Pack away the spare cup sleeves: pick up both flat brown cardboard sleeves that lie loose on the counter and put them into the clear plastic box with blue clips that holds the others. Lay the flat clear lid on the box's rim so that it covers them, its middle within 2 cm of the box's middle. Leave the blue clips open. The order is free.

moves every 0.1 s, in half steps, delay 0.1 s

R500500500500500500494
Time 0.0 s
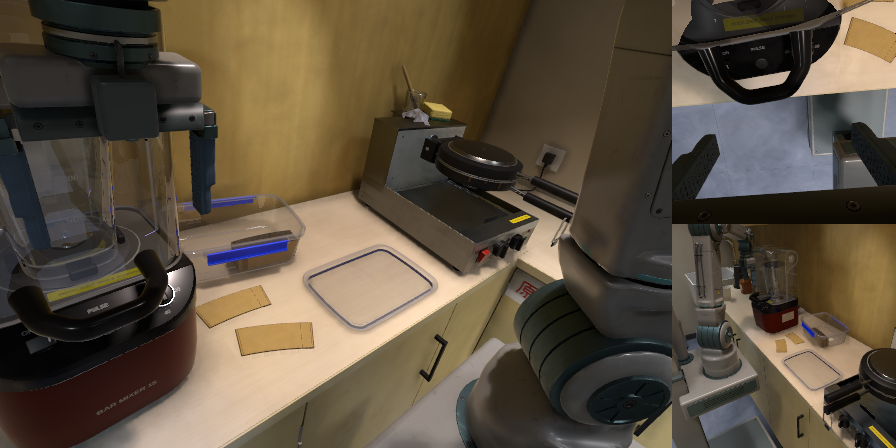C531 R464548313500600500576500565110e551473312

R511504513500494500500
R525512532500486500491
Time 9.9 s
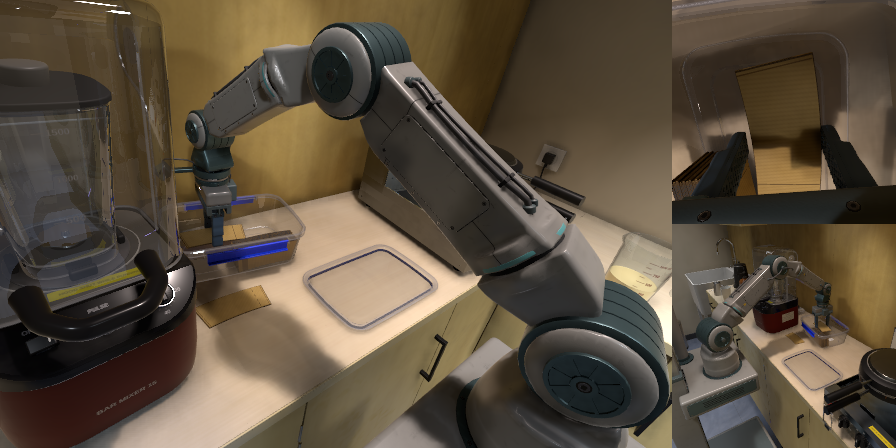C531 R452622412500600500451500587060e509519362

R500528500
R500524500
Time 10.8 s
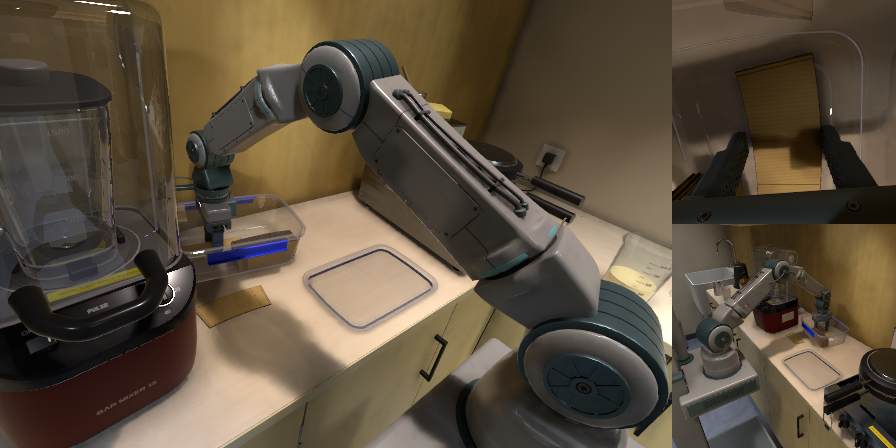C531 R452627412500600500451500587072e508521363

hold
R500486500
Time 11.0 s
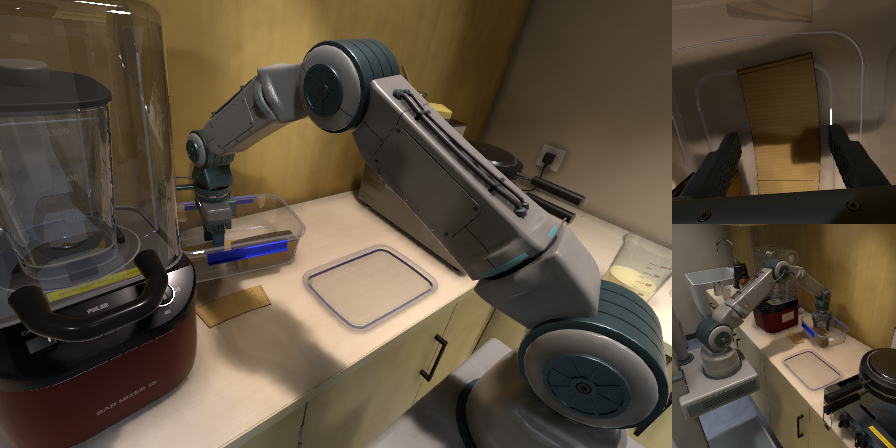C531 R452627412500600500450500587072e508521363

R500458500
R502428500
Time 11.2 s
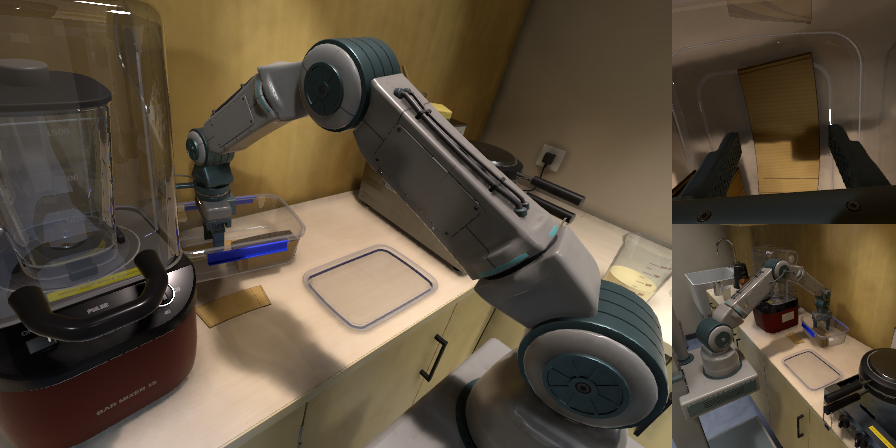C531 R452621412500600500451500587072e508519362

R502404500
R502394496500498500500
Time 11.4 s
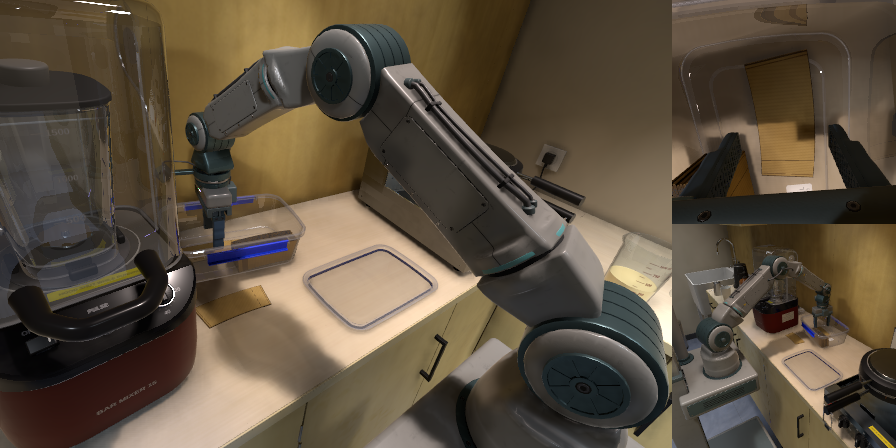C531 R452614412500600500451500587072e511514360

R505392486500496500500
R517416463500494500503
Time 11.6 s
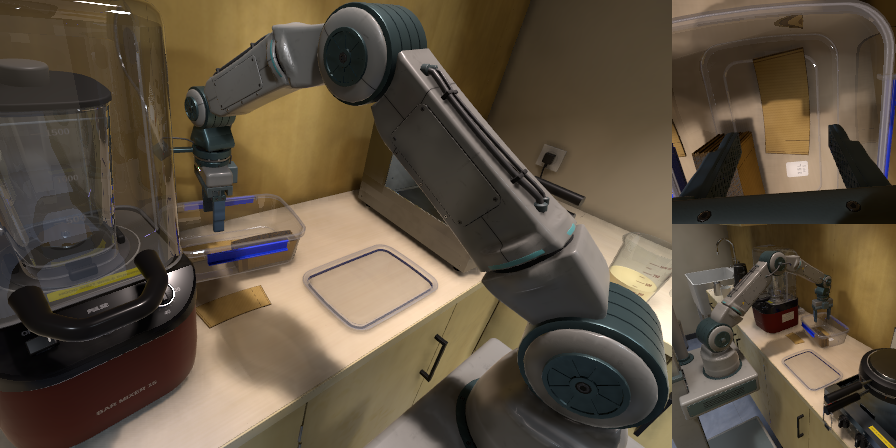C531 R452602411500600500449500586072e514509358

R532456431500494500500
R541488407500494500500
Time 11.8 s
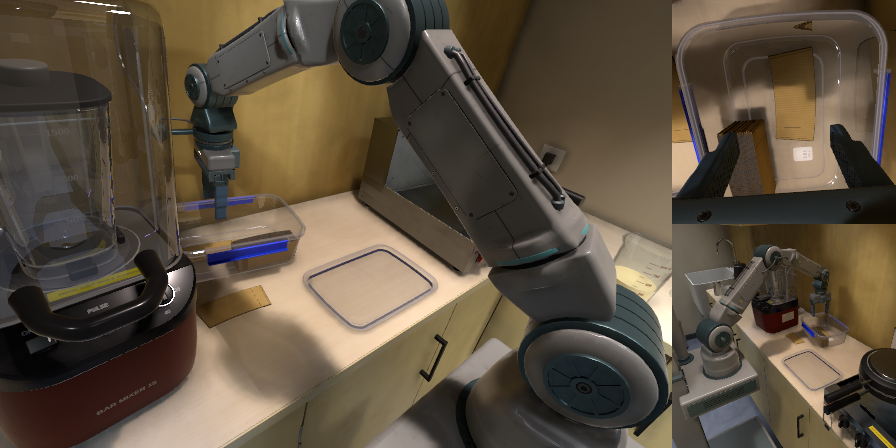C531 R455597405500600500447500585075e518502353

R544500398498494500500
R547504400498494500504
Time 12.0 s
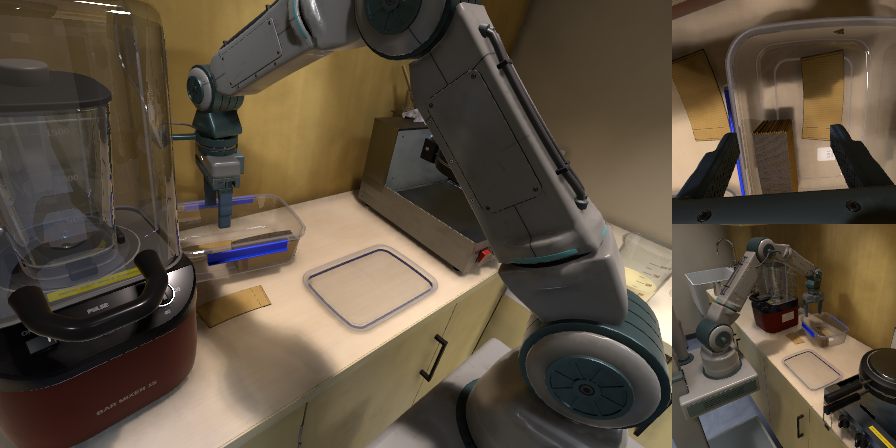C531 R460597394500600500446500584075e522495348

R547504400e534450441
R545512402500494498503
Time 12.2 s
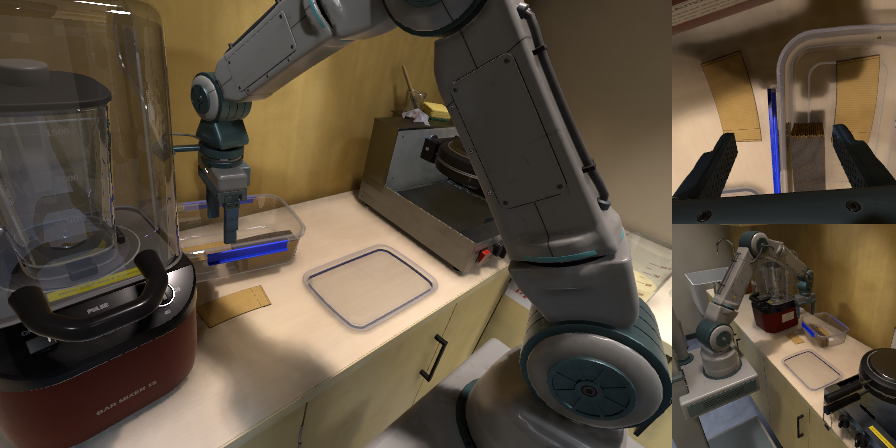C531 R465597384499600500444500583079e526489342

R539526403500492498500
R529552424500492500504
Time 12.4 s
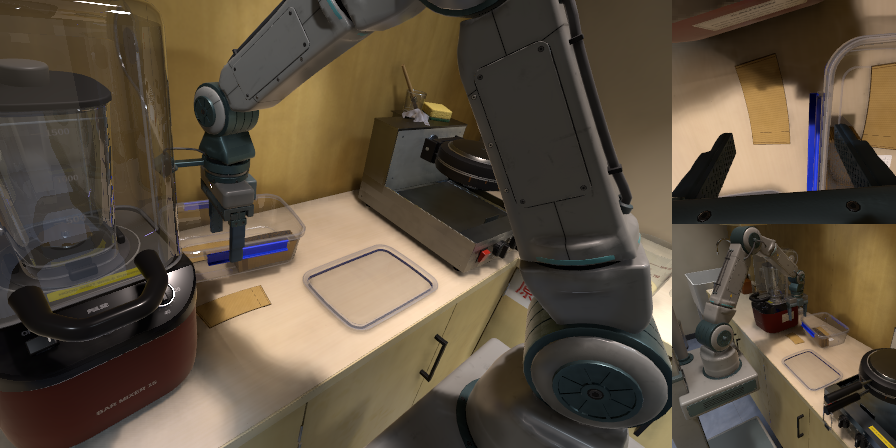C531 R469600373500600500442500581082e528486336

R512580457500494500500
R497596484498494498500
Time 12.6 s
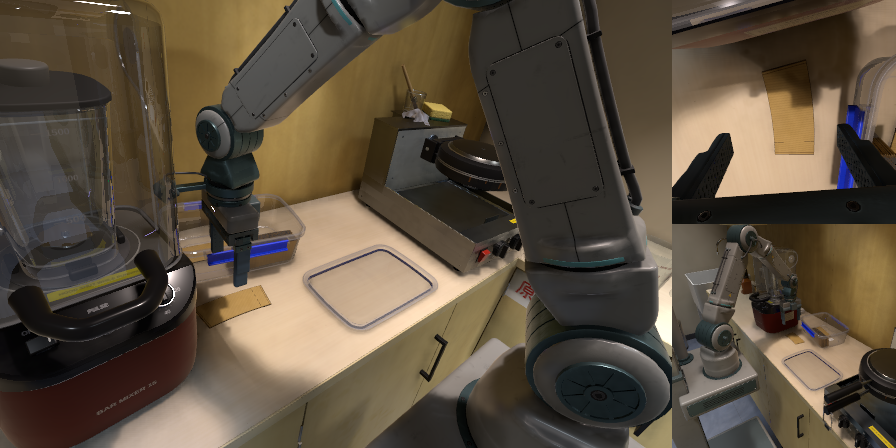C531 R471607368500600501440499580086e526487336

R490596501
R491578505500496500500
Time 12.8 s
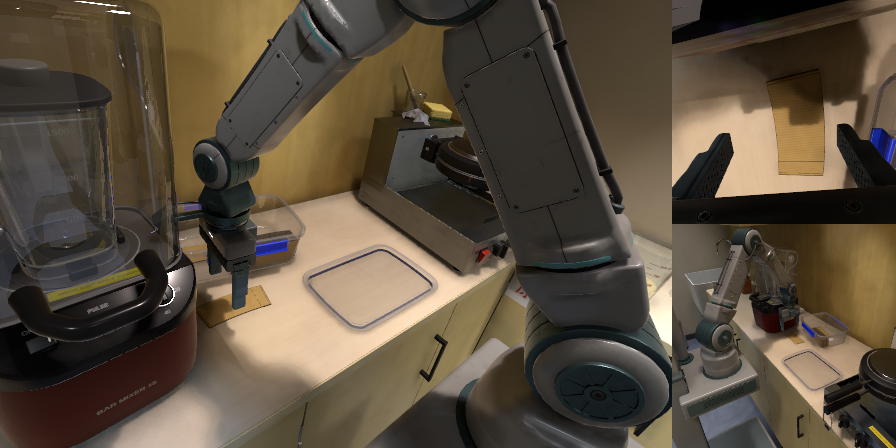C531 R470618368501600500439500579086e520492339

R494562503500498502500
R496544502500500502503
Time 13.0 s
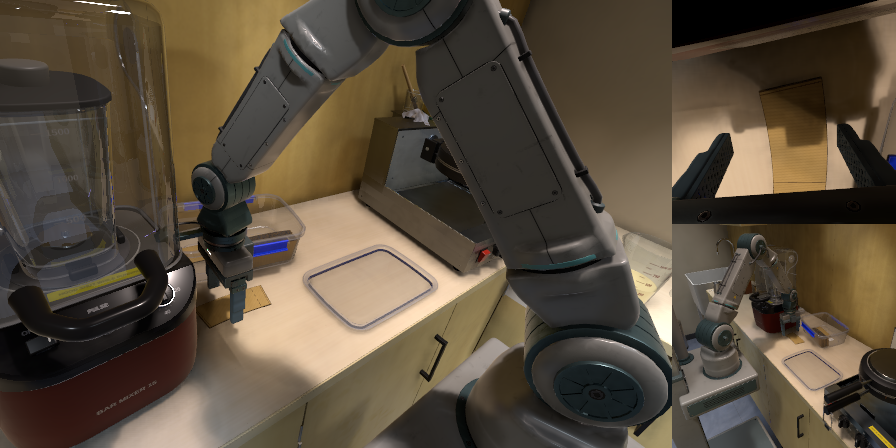C531 R469626368500600500438500578087e517496341

R500532502
R500520502
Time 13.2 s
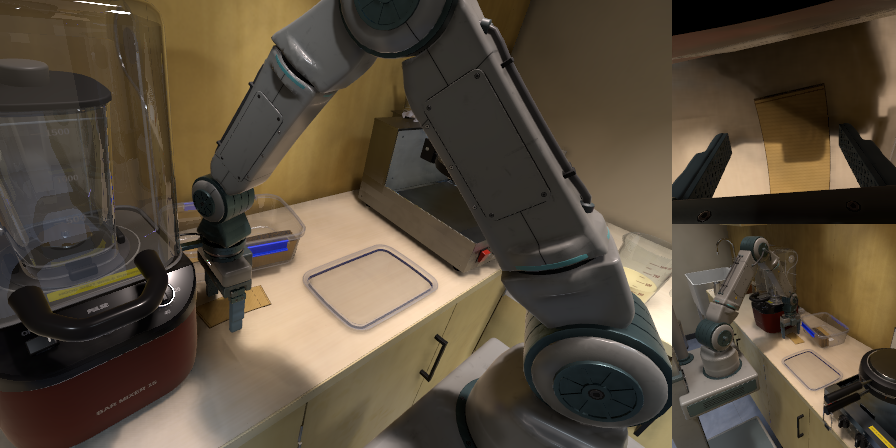C531 R469628368500600500438500579089e515498343

hold
hold
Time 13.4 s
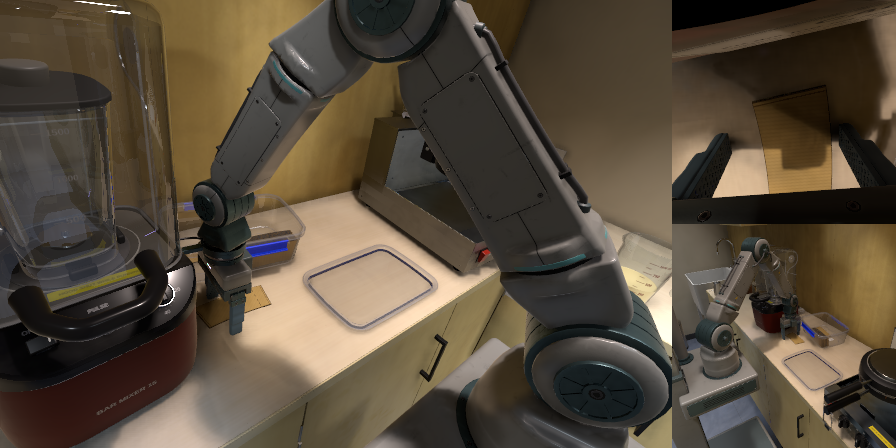C531 R469629368500600500438500579089e515499343

hold
hold
R500504500502500500469
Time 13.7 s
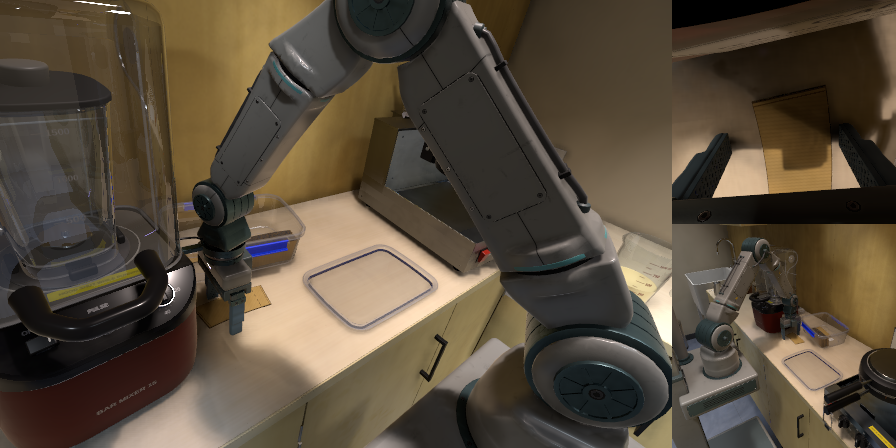C531 R469629368500600499438501579089e515499343

hold
hold
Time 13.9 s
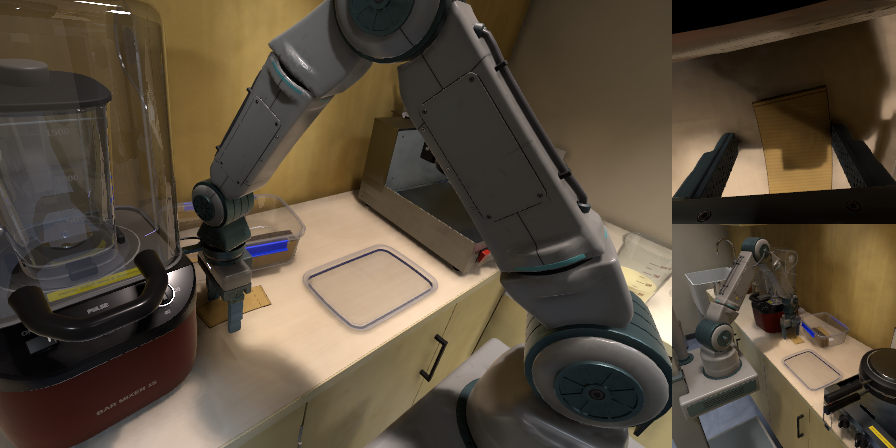C531 R469629368501600500438501579060e514499343

hold
R500490504
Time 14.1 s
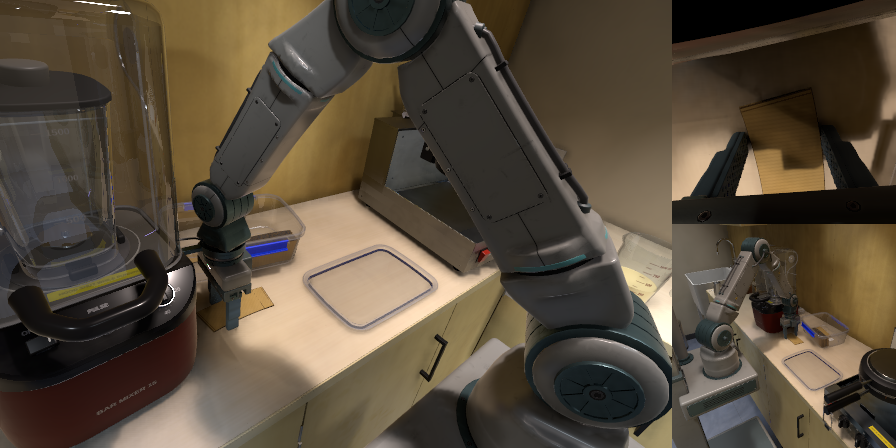C531 R469629368500600500438501579061e514499343

R497466506
R495436508500502500500
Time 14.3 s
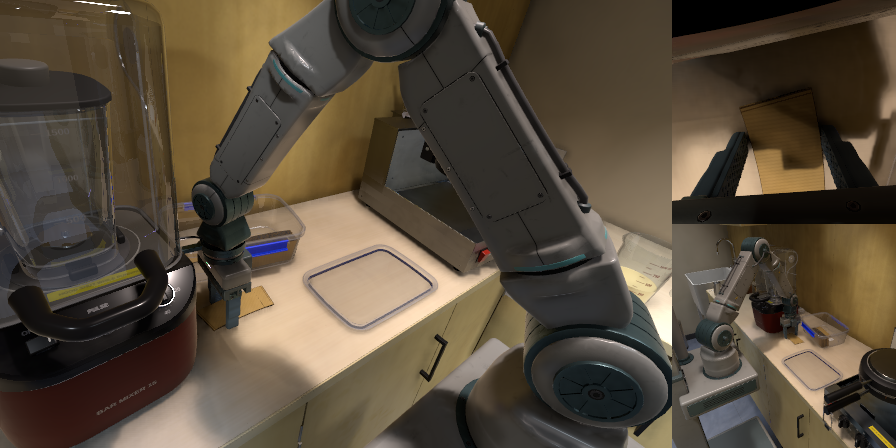C531 R469626369500600500438500579061e516497342

R493414513500504500500
R490406521500506500500
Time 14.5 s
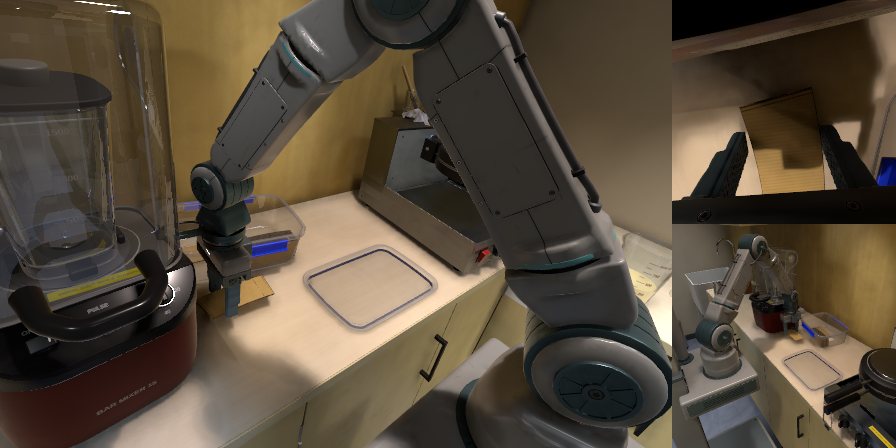C531 R468615370500600500440500580061e520493341

R485406529500508500500e532470483
R476420544500508500500e515486493
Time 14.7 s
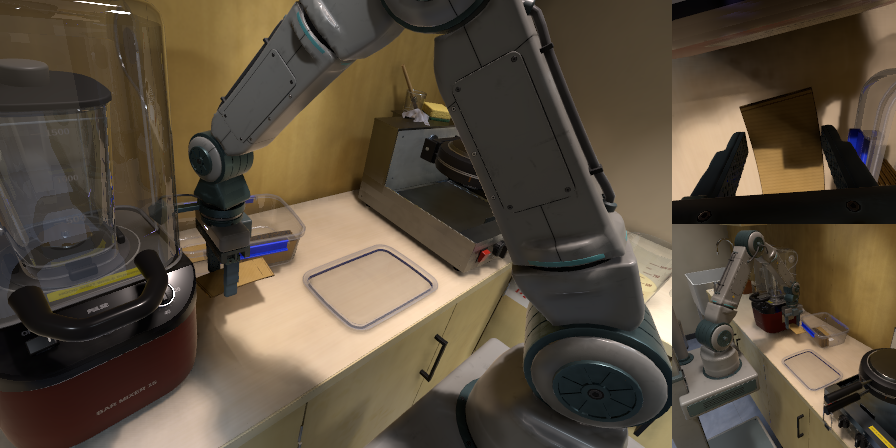C531 R467607373500600500441500581061e523490339

R466442561500508500500
R459466579500508500500
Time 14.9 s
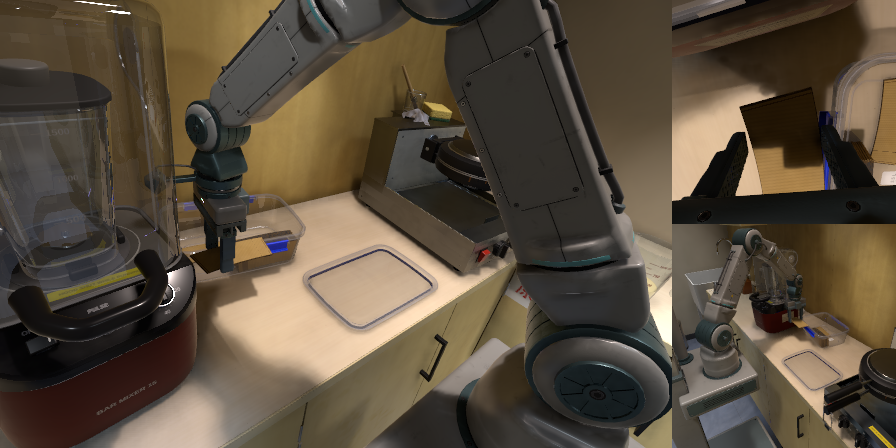C531 R463601379500600500444500583061e523490340

R454486586500508500500
R452500586500506500500
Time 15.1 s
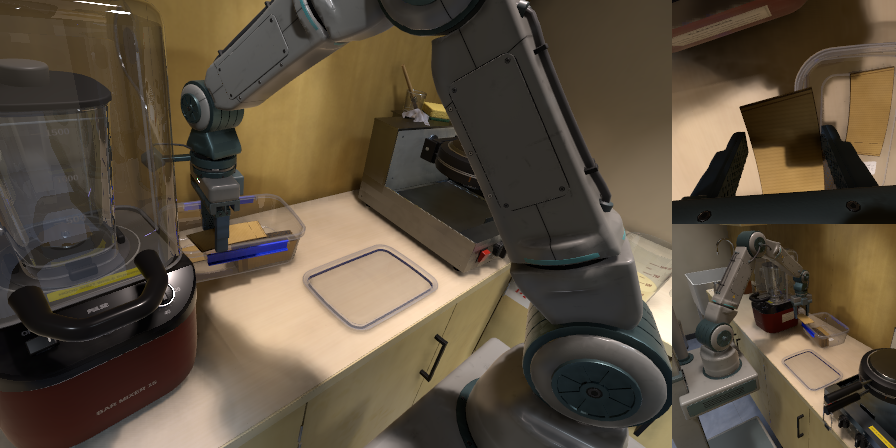C531 R459599388500600500446500584061e520494344

R450506586500506500500
R455504580502506500500
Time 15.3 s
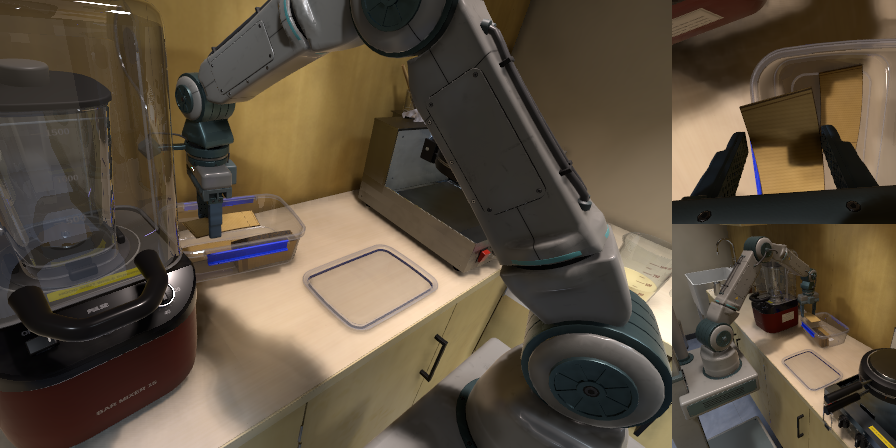C531 R453599397500600500448501585061e516500350

R462504569502506500500
R471502552
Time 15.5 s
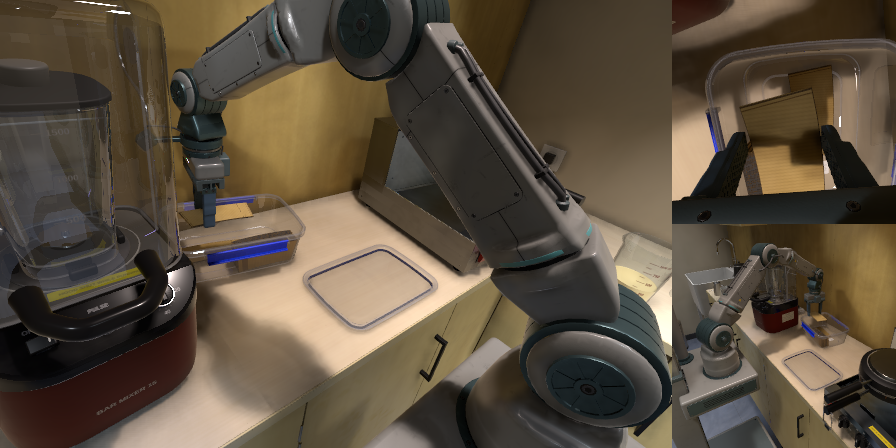C531 R449600404501600500450500586061e513507354

R481502534500502502500
R490500519
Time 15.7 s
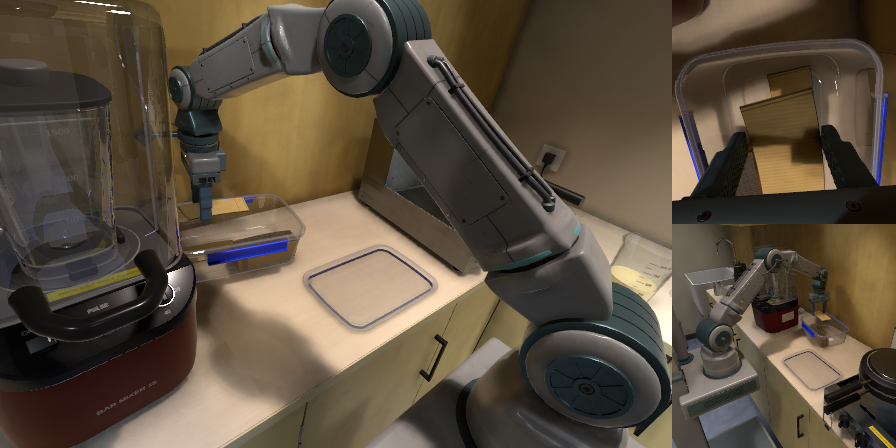C531 R447600409500600500451500587061e511510357

hold
hold
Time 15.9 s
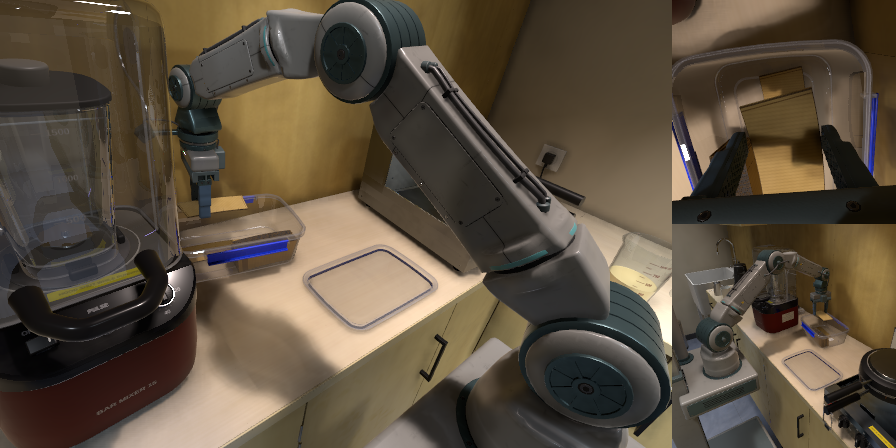C531 R447600410500600500451500587061e511511357

hold
R500522500
R498548500
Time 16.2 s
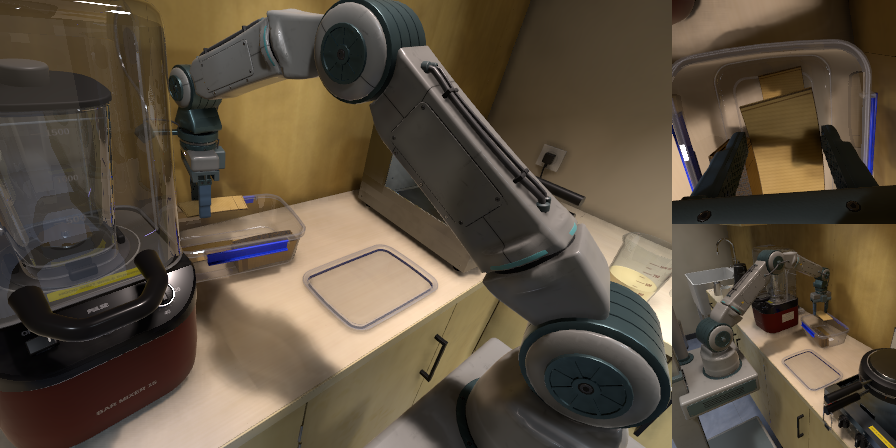C531 R447600409500600500451500587061e511511358

R498568500
R500574500
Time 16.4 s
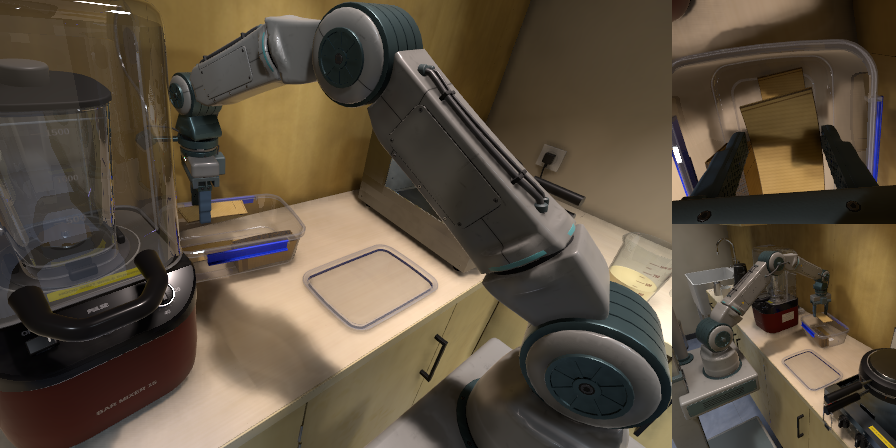C531 R446606409500600500451500587061e510514359

R502572502
R500564502
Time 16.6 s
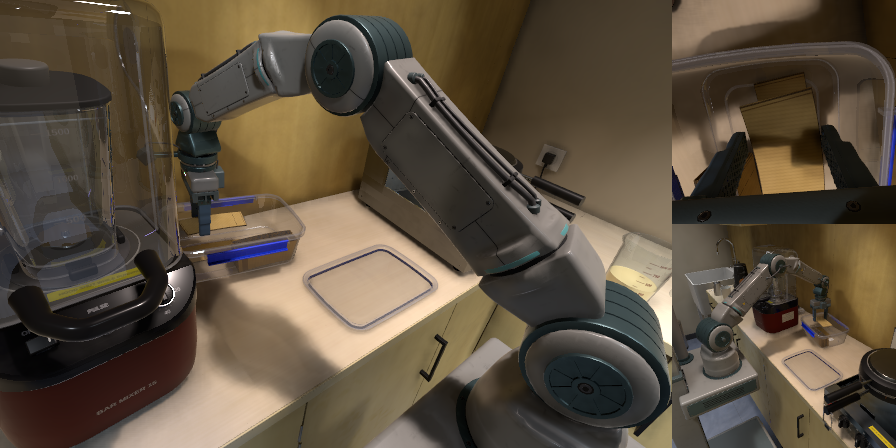C531 R447614409500600500451500587061e508518360

R500548500
R500534500
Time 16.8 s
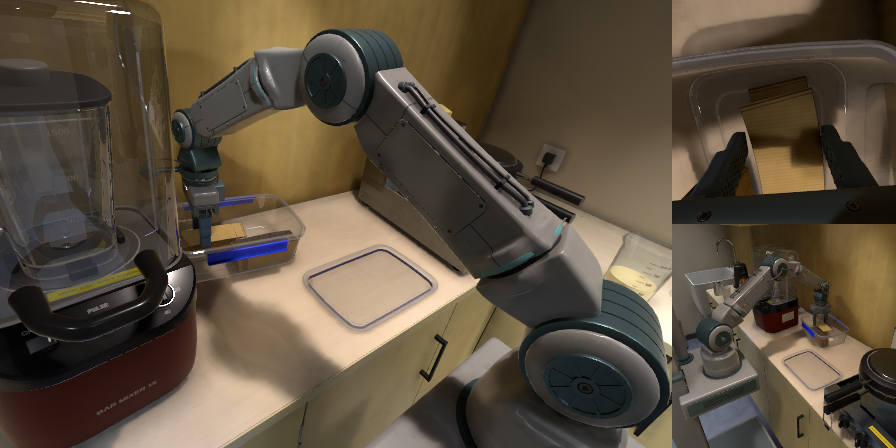C531 R446621410500600500451500587061e507520361

R500526500
R500524500
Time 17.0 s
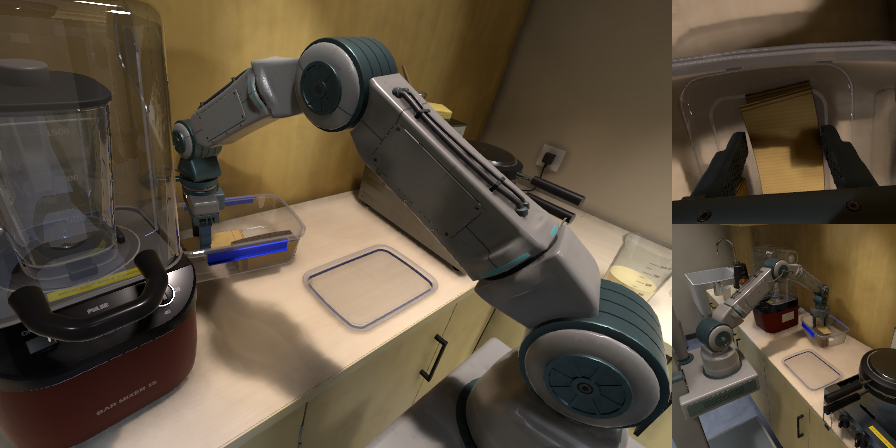C531 R447624410500600500451500587061e506522361

R500516500
hold
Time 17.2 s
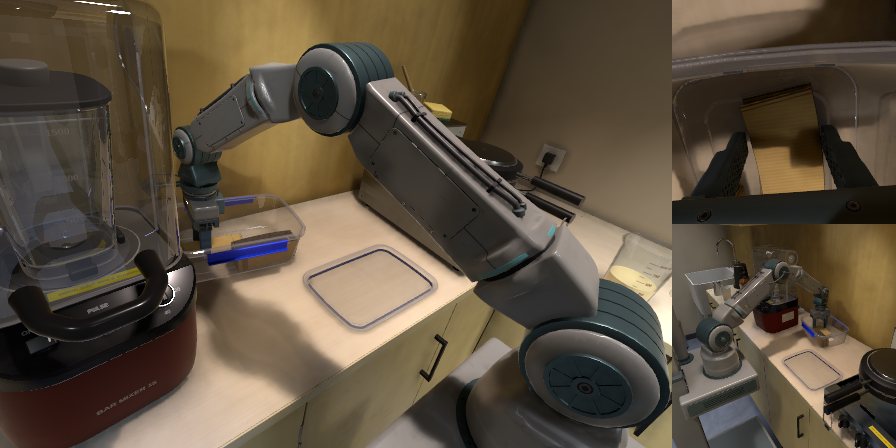C531 R446626409500600500451500587061e506523362

hold
hold
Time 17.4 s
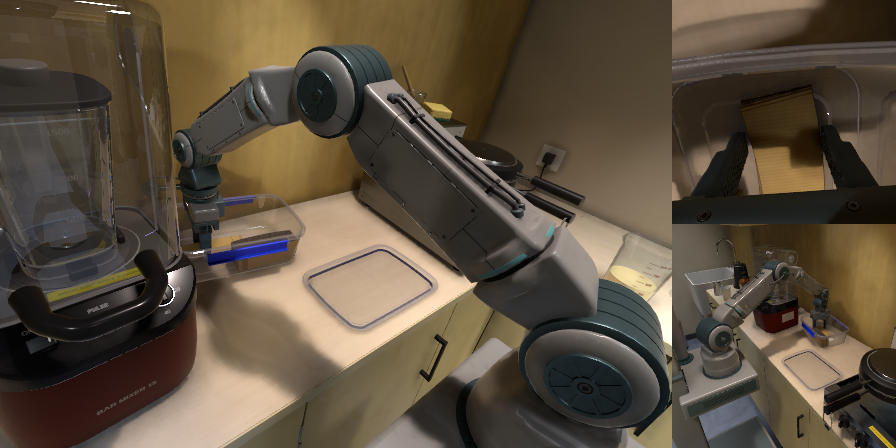C531 R446626410500600500451500587061e506523362

R500498500500500500511
hold
R500500500
